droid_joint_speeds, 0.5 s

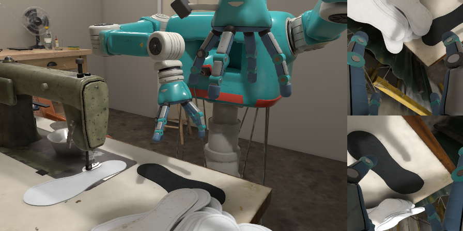R joints 87 18 -72 82 81 -73 -8, 458 85 100, 10 28 -96, -1 96 28, 103, tips 0 -59 124, 95 0 110, 0 57 123, -92 0 112. L joints 98 46 -69 53 -85 104 -61, 600 271 269, 0 0 -100, 0 -100 0, 126, tips 0 73 123, 73 0 123, 0 -73 123, -73 0 123. Torso joints 367. Camera 1008 433 348, -79 -53 -29, -56 83 2

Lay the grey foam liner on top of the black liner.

[-0.11, 0.57, -0.04, 0.80, 0.06, -0.15, 0.36, 0.17, 0.000, -0.004, -0.002, 0.002, 0.000, -0.002, 0.000, 0.018, -0.001, -0.002, 0.000, -0.001, 0.00, 0.00, 0.00, 0.00, 0.00, 0.00, 0.00, 0.00, 0.000, 0.000, 0.000, 0.000, 0.000, 0.000, 0.000, 0.000, 0.000, 0.000, 0.000, 0.000, 0.001]
